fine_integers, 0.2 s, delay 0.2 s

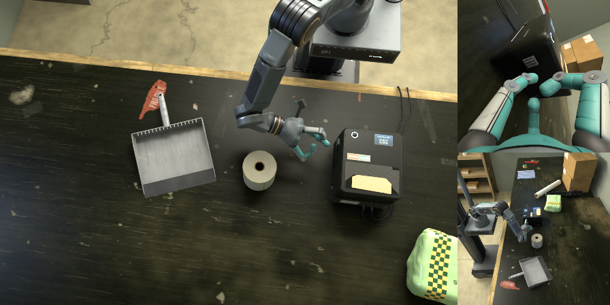R 551 -43 110, 14 96 -26, 86 1 51, 9, tips 0 0 147, 16 9 109, -17 10 109. Camera 987 -227 1226, -31 -9 -95, -14 99 -5
55141,-4326,10991,-11795,-18037,-15050,943,0,-3,14666,1623,937,10876,-1675,974,10855

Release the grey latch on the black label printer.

55558,-3232,10696,-11805,-18037,-15034,994,0,81,14684,1635,940,10869,-1625,896,10913
